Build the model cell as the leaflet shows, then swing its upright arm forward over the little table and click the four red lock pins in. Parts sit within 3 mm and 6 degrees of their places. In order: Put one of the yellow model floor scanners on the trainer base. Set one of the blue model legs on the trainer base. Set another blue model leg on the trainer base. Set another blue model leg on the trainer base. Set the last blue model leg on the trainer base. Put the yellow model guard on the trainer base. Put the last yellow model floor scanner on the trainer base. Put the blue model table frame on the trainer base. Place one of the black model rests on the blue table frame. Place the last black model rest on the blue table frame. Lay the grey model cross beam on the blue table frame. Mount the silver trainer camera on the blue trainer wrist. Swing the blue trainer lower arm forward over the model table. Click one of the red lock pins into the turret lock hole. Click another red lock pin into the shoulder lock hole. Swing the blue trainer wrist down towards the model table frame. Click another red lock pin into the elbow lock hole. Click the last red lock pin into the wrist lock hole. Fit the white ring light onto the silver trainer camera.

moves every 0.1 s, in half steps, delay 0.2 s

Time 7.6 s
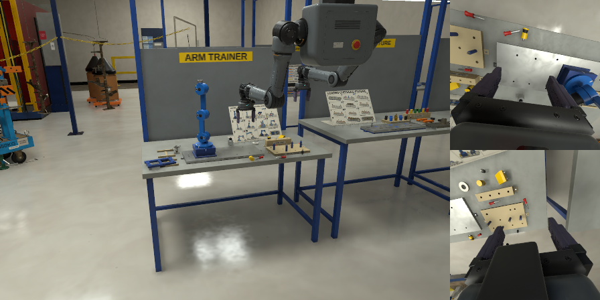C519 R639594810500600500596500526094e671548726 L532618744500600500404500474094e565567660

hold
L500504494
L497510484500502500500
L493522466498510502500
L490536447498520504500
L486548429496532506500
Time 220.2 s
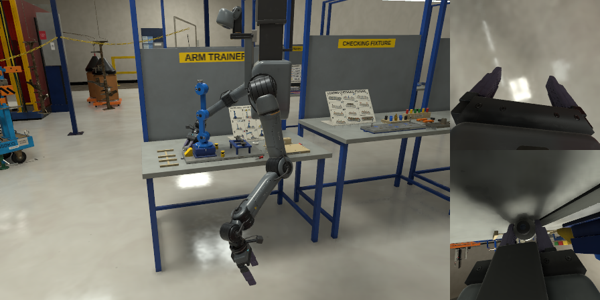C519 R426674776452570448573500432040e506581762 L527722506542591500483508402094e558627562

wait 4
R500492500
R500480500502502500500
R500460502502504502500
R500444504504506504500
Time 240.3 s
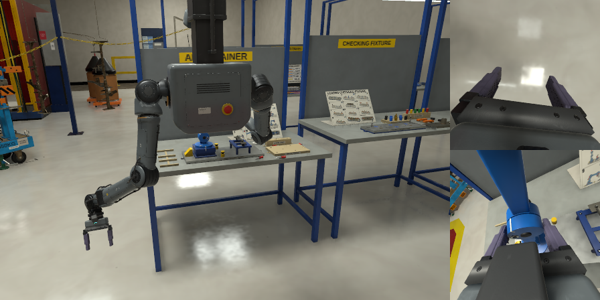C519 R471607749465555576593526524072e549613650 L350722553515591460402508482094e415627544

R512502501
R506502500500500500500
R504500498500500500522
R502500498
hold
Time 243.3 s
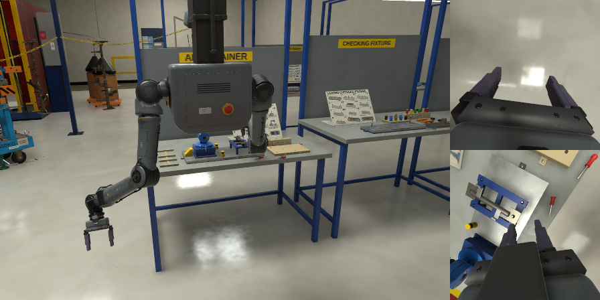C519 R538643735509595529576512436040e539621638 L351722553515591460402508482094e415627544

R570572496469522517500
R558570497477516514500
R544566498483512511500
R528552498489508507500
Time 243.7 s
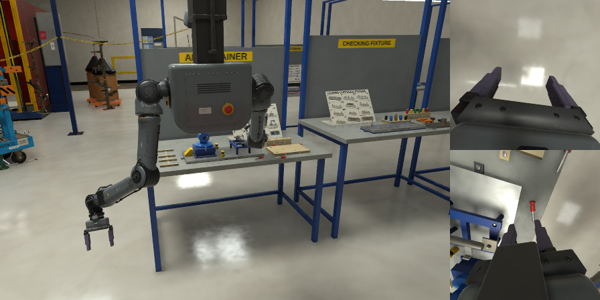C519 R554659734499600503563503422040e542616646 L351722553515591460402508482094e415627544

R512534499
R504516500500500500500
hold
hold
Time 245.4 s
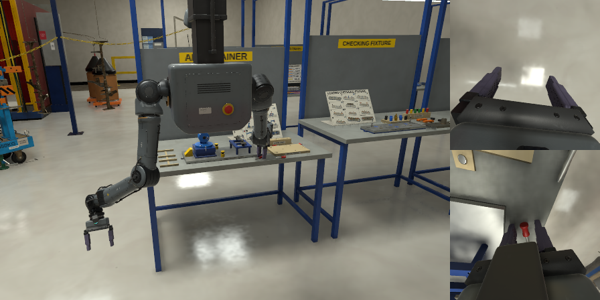C519 R559677734495600496559500420040e547615648 L351722553515591460402508482094e415627544

hold
R500498500
hold
hold
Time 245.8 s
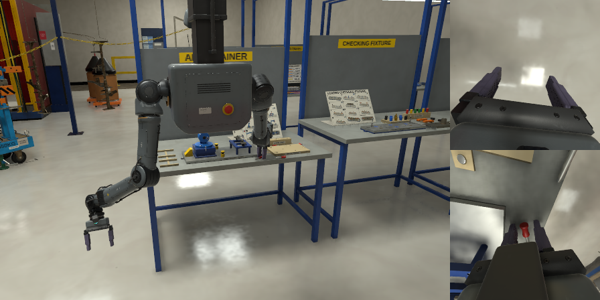C519 R559677734495600496559500420022e547615648 L351722553515591460402508482094e415627544

hold
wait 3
R500488500
R498474500
R484456499506498500500
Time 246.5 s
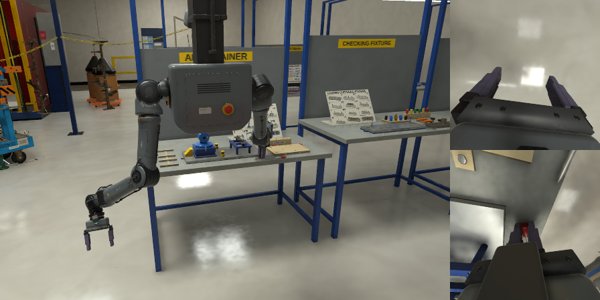C519 R558677734495600496559500420016e547615648 L351722553515591460402508482094e415627544

R464442499512492497500
R439440495520484494500
R421442496527478492500
R414448499535472489500
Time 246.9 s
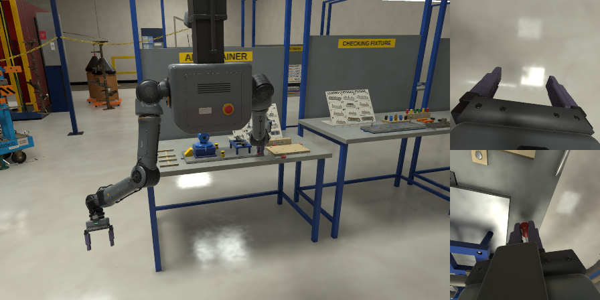C519 R553666734496600503563504422016e541618643 L351722553515591460402508482094e415627544

R410452501539468489500
R412454501541466489500
R414456501541464489500
R416460503541462489500e566508467
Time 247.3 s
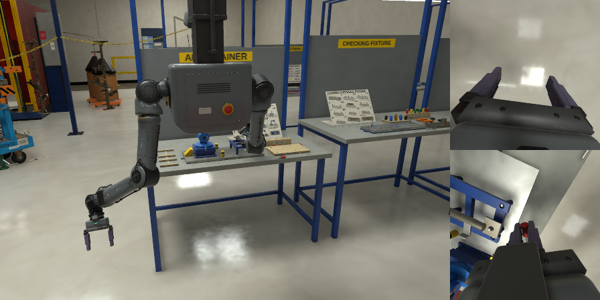C519 R534654733501596529579517441016e540625630 L351722553515591460402508482094e415627544

R416462505543462491500e595494484
R416462505541462491500
R414464503542462493500
R412466503542462493500
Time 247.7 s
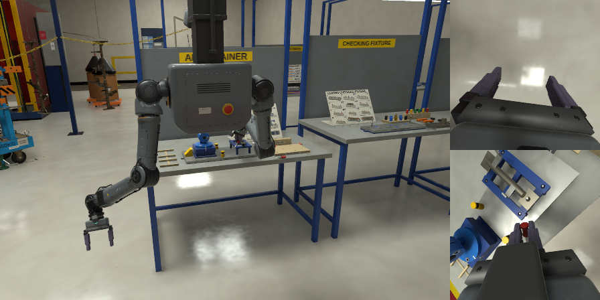C519 R516645734497582558593524472016e559623626 L351722553515591460402508482094e415627544

R412468501544462493500
R412468501544464493500
R412468503544466494500
R406468504546466494500
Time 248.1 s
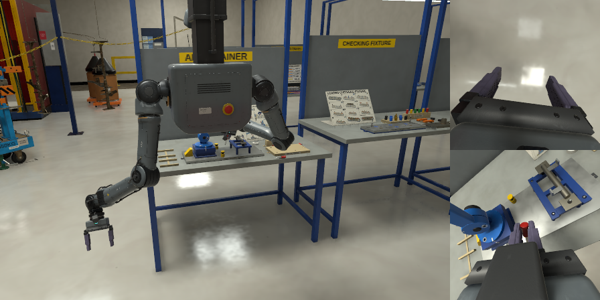C519 R496638734482561577598521506016e578611638 L351722553515591460402508482094e415627544

R400470504548466496500
R394474504546470498500
R394486506542474501500
R411512511534478501500
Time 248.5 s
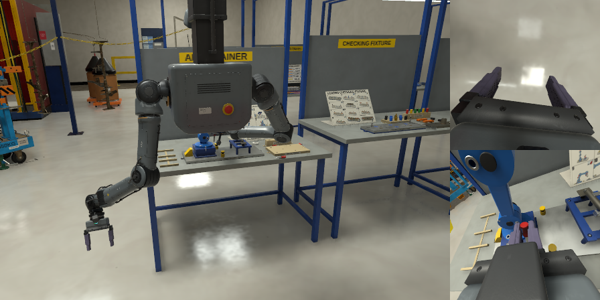C519 R477632734465537586594512533016e575609643 L351722553515591460402508482094e415627544

R435534513526484500500
R467538511516490501500
R490532505508496501500
R500520502
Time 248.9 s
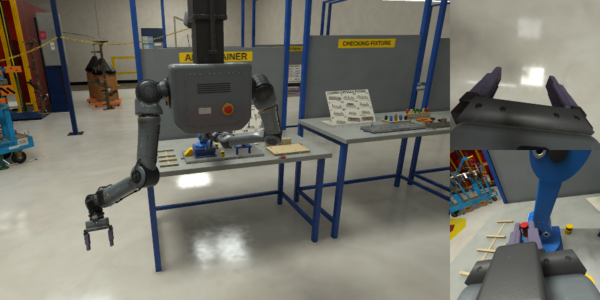C519 R457634736450512585586501551016e560613646 L351722553515591460402508482094e415627544

hold
hold
hold
R502500500
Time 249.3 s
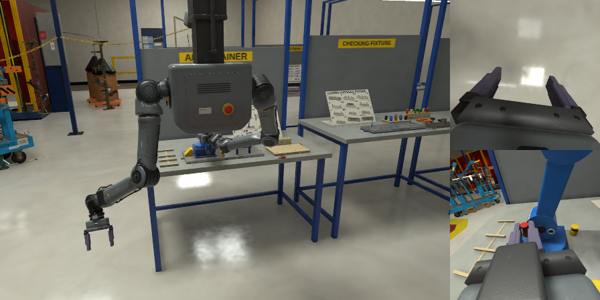C519 R456638736449510585586500551016e559614645 L351722553515591460402508482094e415627544

hold
R500500500500500498500
R498502502502500496500
R498502502504500496500
R498502502504500496500
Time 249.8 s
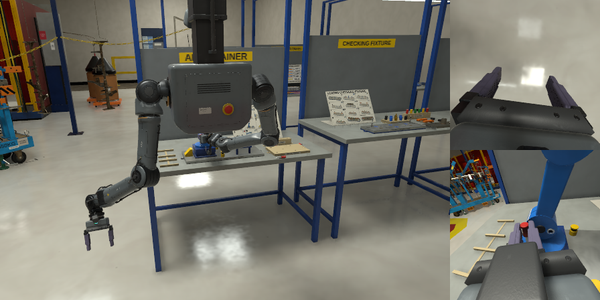C519 R457638737449511585586498551016e559614646 L351722553515591460402508482094e415627544

R500506502502500496500
R500512502
R500516500
R500522498
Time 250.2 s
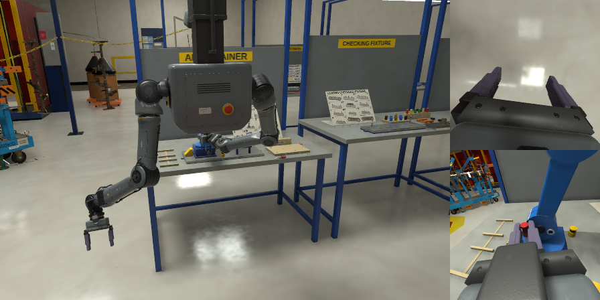C519 R456639737449511586586495551016e558614646 L351722553515591460402508482094e415627544

R500526498
R502528498
R502524498498500498500e494500500
R504530496e498498502
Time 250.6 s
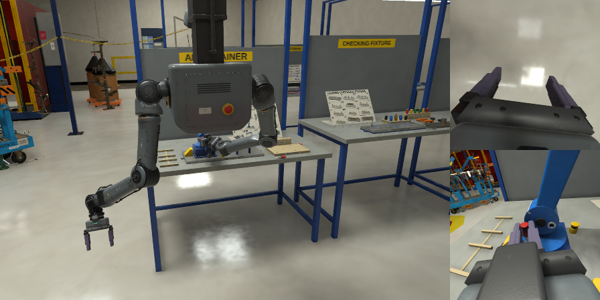C519 R456644737449510585586496552016e556615645 L351722553515591460402508482094e415627544

R504528496
R504536494
R504538494496500494500
R503534492
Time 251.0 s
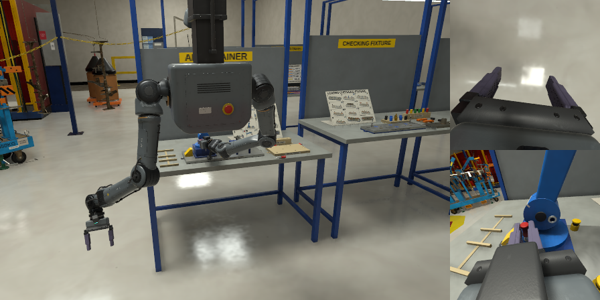C519 R456648737449510585586496552016e555615645 L351722553515591460402508482094e415627544

R503528492
hold
R505526490
hold
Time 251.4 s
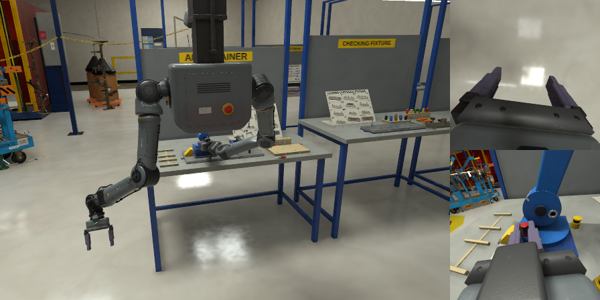C519 R456650737449509585586495552016e554616644 L351722553515591460402508482094e415627544

hold
R503520492494500496500
R504514494496500496500
R502506496498500498500
R502500498500500500518
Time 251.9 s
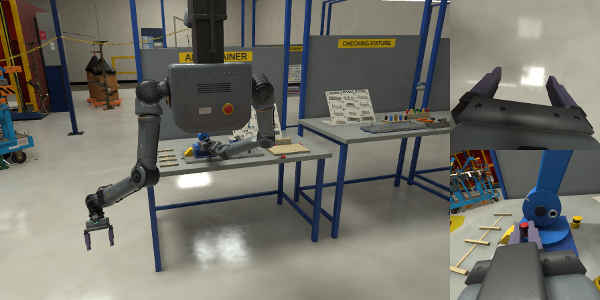C519 R456650737449509585586496552016e554616644 L351722553515591460402508482094e415627544

hold
hold
hold
hold
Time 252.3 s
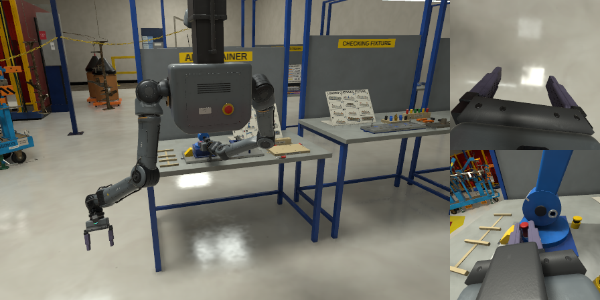C519 R456650737449509585586496552016e553616644 L351722553515591460402508482094e415627544

hold
R500498498
R507498489
R518498476500500500506
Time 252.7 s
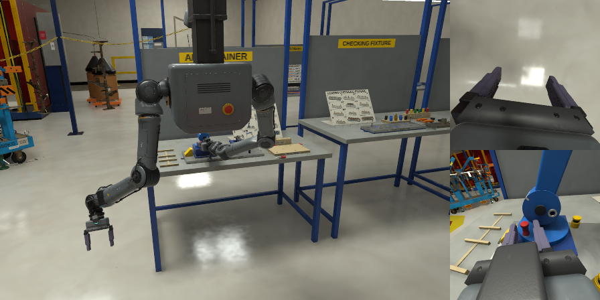C519 R456650736449509585586496552034e554616644 L351722553515591460402508482094e415627544

R539498461500500496500
R560498453497498492500
R585502463495496484500e597468488
R603504480494494476500e606450500
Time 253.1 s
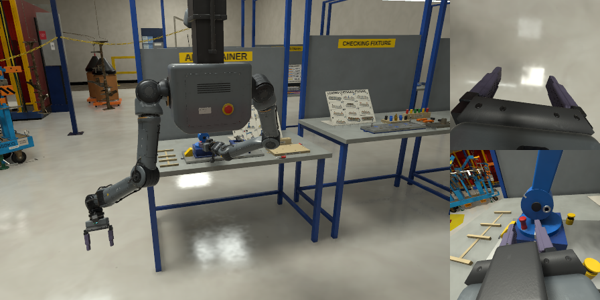C519 R464649729449512585585494552040e565616640 L351722553515591460402508482094e415627544

R610506493492492473500e606436502
R610508499490490471500e600428502
R608510501489488467500e593418503
R609510503487488465500
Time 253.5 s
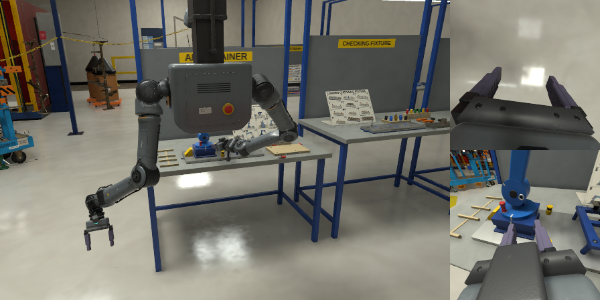C519 R485650726448525582581482556040e582607640 L351722553515591460402508482094e415627544

R611510505487486465500
R611512505487482463500
R611512505485480463500
R611512505485480463500
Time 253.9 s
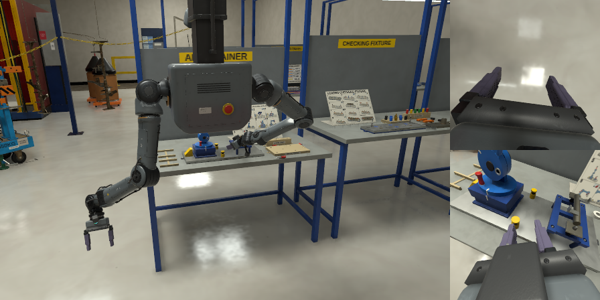C519 R512653727450548572565466568040e604584640 L351722553515591460402508482094e415627544

R611512505485478465500
R611512505483476465500
R611510507483474465500
R611510507483474467500
